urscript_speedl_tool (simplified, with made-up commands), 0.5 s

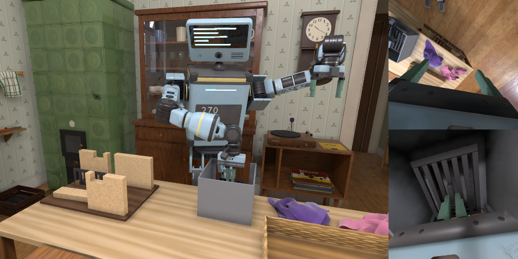R 161 436 921, -1 100 -5, -96 0 29, 11. L 572 68 1021, 0 100 0, 99 0 10, 110. Base. Camera 543, 0 22 97, 100 -2 0

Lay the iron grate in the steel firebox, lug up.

right: speedl(in_tool([-0.007, 0.004, 0.063, -0.01, 0.01, -0.01]), a=5)
right: rq_move(255)
left: speedl(in_tool([0.000, 0.000, 0.000, 0.00, 0.00, 0.00]), a=5)
left: rq_move(0)
set_base([0.000, 0.000, 0.000])
